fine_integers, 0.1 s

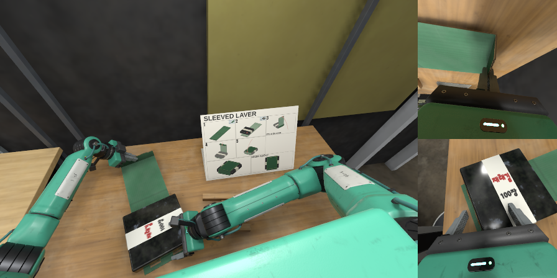R 312 53 53, 11 65 -75, 99 -5 10, 94. L 702 188 51, 21 -55 -81, 97 20 11, 2. Base. Camera 130 -21 736, 65 -17 -74, -26 -97 0
31152,5263,5255,-18522,-18371,-7919,9370,70166,18805,5066,16503,19561,-4088,233,0,0,0

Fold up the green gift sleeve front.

31165,5224,4307,-18663,-18252,-7448,9423,68927,18552,8944,16513,18670,-2559,0,12,2,-3
